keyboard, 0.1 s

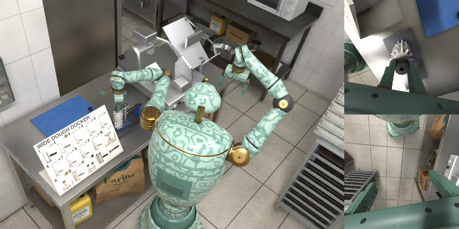R 417 1039 1256, 0 100 0, -91 0 41, 110. L -168 1305 1328, -1 100 0, -20 0 98, 26. Base. Camera 1498, 8 71 70, 99 -11 0

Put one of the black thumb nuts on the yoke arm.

L> x10
